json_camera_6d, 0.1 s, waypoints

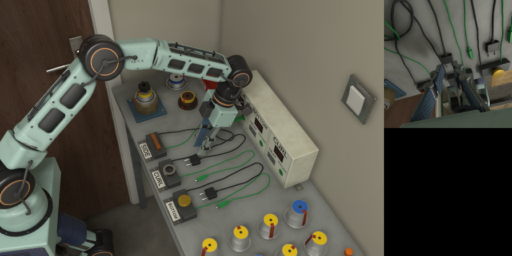R 26 51 1283, -33 70 63, 34 71 -61, 24. Camera 1083, 0 -65 -76
{"arm": {"position": [0.026, 0.051, 1.283], "rotation": [0.881, -0.017, 0.472, 0.342, 0.711, -0.614], "gripper": 0.024}}

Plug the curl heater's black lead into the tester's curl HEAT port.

{"arm": {"position": [0.026, 0.053, 1.284], "rotation": [0.877, -0.029, 0.480, 0.356, 0.709, -0.608], "gripper": 0.042}}
